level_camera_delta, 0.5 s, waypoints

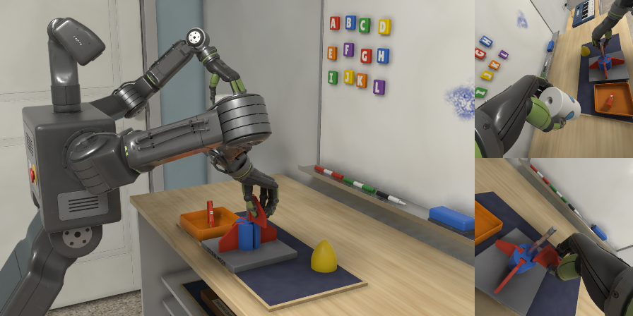R 50 498 1362, 4 100 6, 81 -7 59, 3, tips 15 36 124, 20 54 126, 4 54 125, -13 51 122, -28 51 110. L -40 274 1724, 0 100 0, -88 0 48, 59, tips 15 -11 124, 21 -86 125, 4 -83 125, -13 -79 121, -28 -81 109. Base. Camera 643, 0 25 97, 100 1 0

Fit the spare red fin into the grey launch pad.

R502508500504497504497t500513496i500490496m500498499r501497498l500500500 L500500500500501499485t500486499i500509500m500506499r500500500l500500500 B500500500
